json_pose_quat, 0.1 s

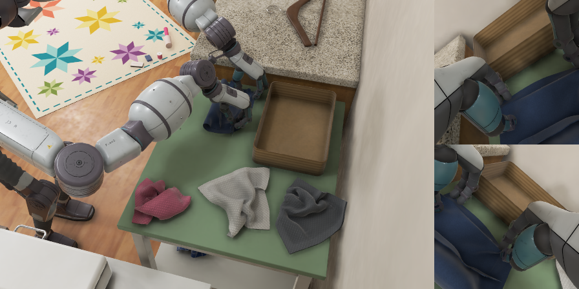R 824 128 38, 0 0 -100, 98 20 0, 0, tips 21 54 151, 31 69 154, 6 67 152. L 841 296 21, -1 0 -100, -100 4 1, 32, tips 21 -31 153, 30 -84 155, 6 -84 155. Camera 1004 -855 1079, -16 63 -76, 97 23 -1
{"right": {"position": [0.824, 0.128, 0.038], "rotation": [0.001, -0.634, -0.773, -0.002], "gripper": 0.000, "thumb": [0.021, 0.054, 0.151], "index": [0.031, 0.069, 0.154], "middle": [0.006, 0.067, 0.152]}, "left": {"position": [0.841, 0.296, 0.021], "rotation": [0.003, 0.692, -0.722, -0.002], "gripper": 0.032, "thumb": [0.021, -0.031, 0.153], "index": [0.030, -0.084, 0.155], "middle": [0.006, -0.084, 0.155]}}

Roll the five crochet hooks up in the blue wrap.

{"right": {"position": [0.824, 0.129, 0.037], "thumb": [0.024, 0.075, 0.141], "index": [0.029, 0.052, 0.147], "middle": [0.007, 0.062, 0.150]}, "left": {"position": [0.840, 0.296, 0.015], "rotation": [0.003, 0.694, -0.720, -0.002], "thumb": [0.022, -0.032, 0.153]}}
